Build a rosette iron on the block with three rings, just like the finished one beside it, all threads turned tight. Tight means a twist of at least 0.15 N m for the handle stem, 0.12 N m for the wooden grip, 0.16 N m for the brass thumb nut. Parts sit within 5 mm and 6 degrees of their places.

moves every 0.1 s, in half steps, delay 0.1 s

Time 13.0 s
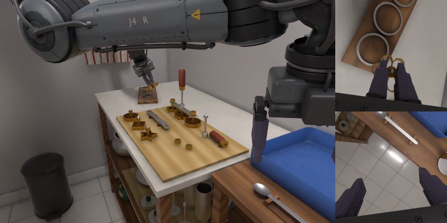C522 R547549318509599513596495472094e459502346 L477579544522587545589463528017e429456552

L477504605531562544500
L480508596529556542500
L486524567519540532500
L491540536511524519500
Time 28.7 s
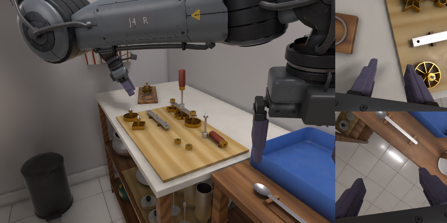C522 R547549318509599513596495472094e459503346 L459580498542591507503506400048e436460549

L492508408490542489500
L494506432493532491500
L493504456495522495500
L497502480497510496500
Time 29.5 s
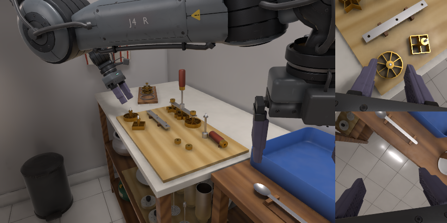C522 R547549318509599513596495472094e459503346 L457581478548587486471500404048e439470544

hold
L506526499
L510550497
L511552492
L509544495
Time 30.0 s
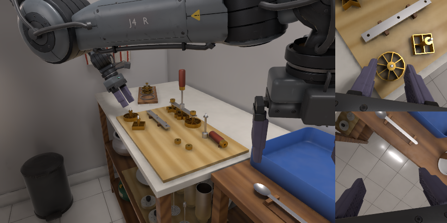C522 R547549318509599513596495472094e459503346 L459587478548587486471500404048e440473541

L508534499
L506524499500500500460
L504514499500500500460
L502506500500500500460
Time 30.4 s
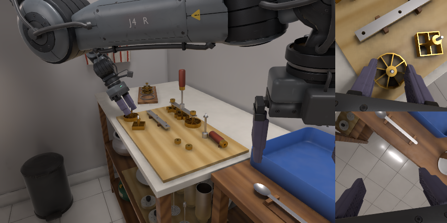C522 R547549318509599513596495472094e459503346 L460595477548587486471500404048e441478537

L500500500
L500500500500500500460
L500500500500500500470
hold
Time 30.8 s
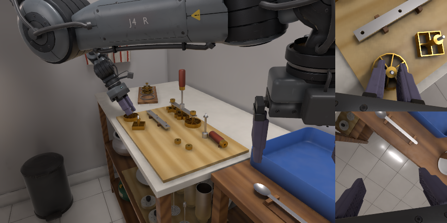C522 R547549318509599513596495472094e459503346 L461595477548587486471500404017e441479537

hold
hold
L500470502
L501442510500496502500e502462528
L507444544501478506500
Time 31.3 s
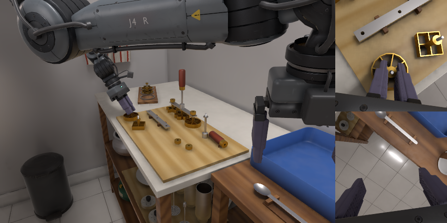C522 R547549318509599513596495472094e459503346 L461593477548587486471500404016e441477538

L514460577500460510500
L518476605498448510500
L522488622500440510500
L523492628501436508500
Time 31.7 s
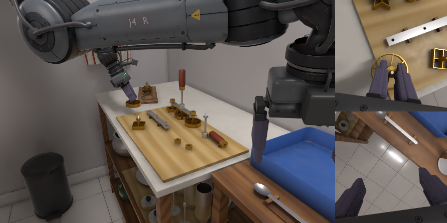C522 R547549318509599513596495472094e459503346 L463583492544590498498498400016e438464547

L521492628503434504500
L519494629506434499500
L521492628508434497500
L520492622507436493500
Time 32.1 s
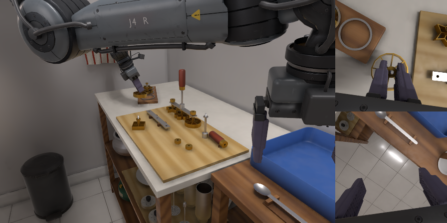C522 R547549318509599513596495472094e459503346 L468582521537591520546501411016e434454552

L519494612507442491500
L512516579505460493500e514506496
L507536545503476493500
L504538516501488496500
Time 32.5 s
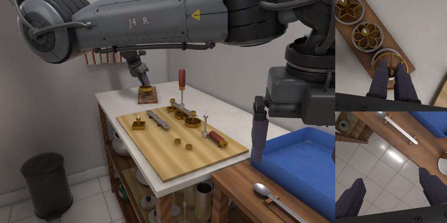C522 R547549318509599513596495472094e459503346 L472582545530587538578501438016e435451553

L501528504
L500512500
hold
hold
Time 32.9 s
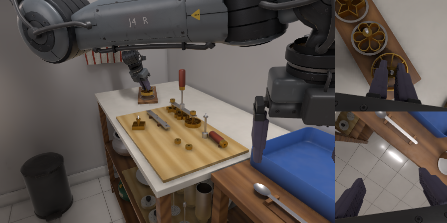C522 R547549318509599513596495472094e459503346 L473588547529587541581500442016e437456551

L500500500
L502502500498500502500
L504510499489500508500
L506518501482498513500
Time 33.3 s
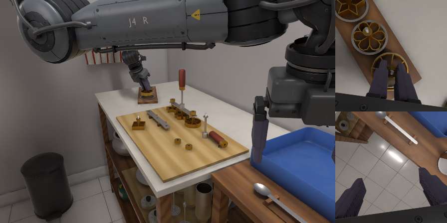C522 R547549318509599513596495472094e459503346 L473589547529587540581500442016e437456551

L505516503485498510500
L502510500
L500506500
L503504504504500499500
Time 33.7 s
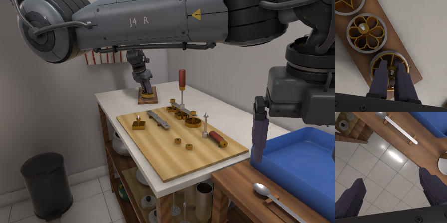C522 R547549318509599513596495472094e459503346 L474592547522592532582500442016e438456550

L503504504509500495500
L498506498513500490500
L495508497513500490500
L497508496509500495500
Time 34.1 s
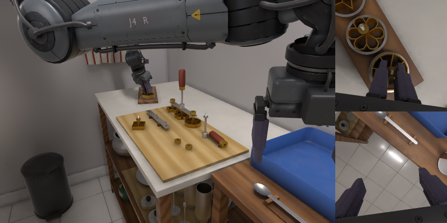C522 R547549318509599513596495472094e459503346 L473593547527589538582500443016e438460549

L500506498506500497500
L500502498
hold
hold
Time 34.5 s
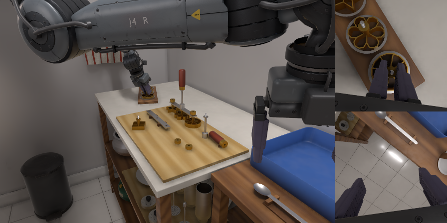C522 R547549318509599513596495472094e459503346 L473594547529586541582500443016e439461548

L500502500500500500529
hold
hold
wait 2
L500500500
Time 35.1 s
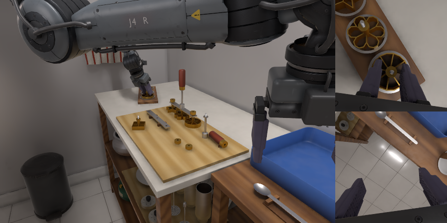C522 R547549318509599513596495472094e459503346 L473595547529586541582500443040e439462548

hold
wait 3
L502462484501510504500
L509430464501522508503
L530450441502546512500
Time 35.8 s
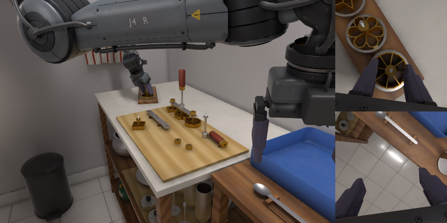C522 R547549318509599513596495472094e459503346 L474589544529587540579502438045e437456551

L548486416503570518500
L550502401503578520500
L544504402501578518500
L535506408498578514500e533508489
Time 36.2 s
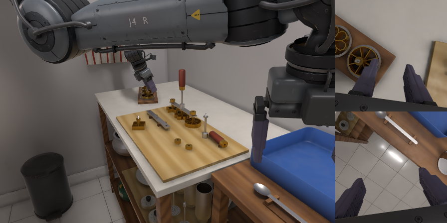C522 R547549318509599513596495472094e459503346 L482585528534590527544510411049e440456550

L531504408496576511500
L525504407493576509500
L517504409493574505500
L509502410490572501500
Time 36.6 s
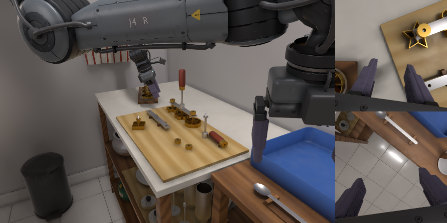C522 R547549318509599513596495472094e459503346 L489586508535594504486510401048e447458548

L505502410486570500500
L501502413483568496500
L497500415483564492500e528510484
L494500422482558489500
